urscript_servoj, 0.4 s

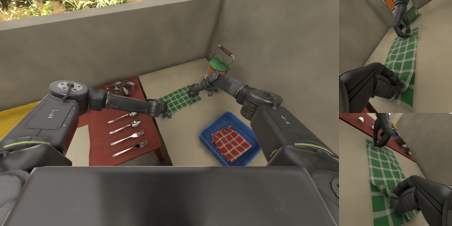R joints 63 24 -88 40 122 -50 -78, 612 -160 812, 0 1 -100, 30 95 1, 0, tips 14 36 102, 19 48 105, 5 46 104, -8 36 47, -18 35 43. L joints 72 26 -115 99 23 -53 90, 489 34 814, 0 0 -100, -96 29 0, 0, tips 14 -39 102, 20 -44 105, 6 -46 105, -9 -36 47, -18 -35 43. Torso joints 782. Base. Head 0 60. Camera 121 0 1435, 50 0 -87, 0 -100 0
servoj([1.1055, 0.4198, -1.5286, 0.6940, 2.1206, -0.8758, -1.3630]) # right
rq_move(255) # right
set_thumb([0.014, 0.036, 0.102]) # right
set_index([0.019, 0.048, 0.105]) # right
set_middle([0.005, 0.046, 0.104]) # right
set_ring([-0.008, 0.036, 0.047]) # right
set_little([-0.018, 0.035, 0.043]) # right
servoj([1.2605, 0.4484, -2.0143, 1.7239, 0.4011, -0.9269, 1.5737]) # left
rq_move(255) # left
set_thumb([0.014, -0.039, 0.102]) # left
set_index([0.020, -0.044, 0.105]) # left
set_middle([0.006, -0.046, 0.105]) # left
set_ring([-0.009, -0.036, 0.047]) # left
set_little([-0.018, -0.035, 0.043]) # left
set_torso([0.782])
set_base([0.000, 0.000, 0.0000])
set_head([0.0000, 1.0459])

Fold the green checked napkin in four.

servoj([1.1032, 0.4273, -1.5272, 0.6982, 2.1199, -0.8769, -1.3663]) # right
rq_move(254) # right
set_thumb([0.013, 0.031, 0.103]) # right
set_index([0.019, 0.049, 0.105]) # right
set_middle([0.005, 0.050, 0.104]) # right
set_ring([-0.008, 0.034, 0.050]) # right
set_little([-0.017, 0.033, 0.047]) # right
servoj([1.2677, 0.4569, -2.0124, 1.7453, 0.4042, -0.9392, 1.5736]) # left
rq_move(254) # left
set_thumb([0.014, -0.050, 0.097]) # left
set_index([0.018, -0.038, 0.102]) # left
set_middle([0.005, -0.038, 0.101]) # left
set_little([-0.018, -0.034, 0.043]) # left
set_base([0.000, 0.000, 0.0002])
set_head([0.0022, 1.0456])
